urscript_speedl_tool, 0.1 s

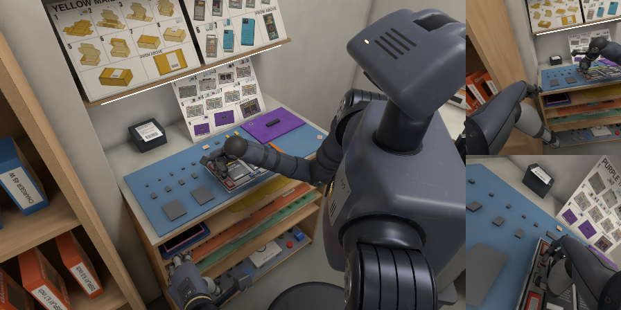R -78 796 812, 0 100 0, -48 0 87, 5, tips 17 32 106, 19 58 107, 6 45 63, -10 43 56, -22 42 51. L -93 672 353, 16 83 53, 71 28 -64, 96, tips 15 12 123, 21 -106 124, 4 -106 125, -13 -107 122, -28 -104 102. Camera 817, -2 66 75, 100 4 0

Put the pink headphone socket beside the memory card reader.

speedl(in_tool([-0.003, 0.004, -0.039, 0.00, 0.00, 0.00]), a=5) # right
rq_move(242) # right
set_thumb([0.000, 0.000, 0.000]) # right
set_index([0.000, 0.000, 0.000]) # right
set_middle([0.000, 0.000, 0.000]) # right
set_ring([0.000, 0.000, 0.000]) # right
set_little([0.000, 0.000, 0.000]) # right
speedl(in_tool([0.000, 0.000, 0.000, 0.00, 0.00, 0.00]), a=5) # left
rq_move(0) # left
set_thumb([0.000, 0.000, 0.000]) # left
set_index([0.000, 0.000, 0.000]) # left
set_middle([0.000, 0.000, 0.000]) # left
set_ring([0.000, 0.000, 0.000]) # left
set_little([0.000, 0.000, 0.000]) # left
